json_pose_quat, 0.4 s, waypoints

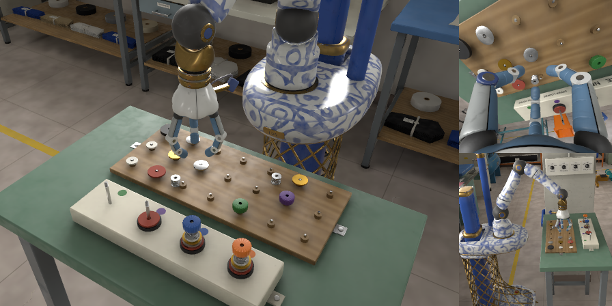R 490 -24 970, 1 -1 -100, 79 62 0, 42, tips 0 -29 147, 25 14 147, -25 14 146. Base. Camera 1065 374 1498, -69 -38 -62, -50 87 2
{"arm": {"position": [0.490, -0.024, 0.970], "rotation": [0.008, 0.436, 0.900, -0.001], "gripper": 0.042, "thumb": [0.000, -0.029, 0.147], "index": [0.025, 0.014, 0.147], "middle": [-0.025, 0.014, 0.146]}, "base": [0.000, 0.000, 0.000]}

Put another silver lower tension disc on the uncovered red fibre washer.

{"arm": {"position": [0.469, -0.026, 0.947], "rotation": [0.004, 0.437, 0.900, -0.004], "gripper": 0.041}}
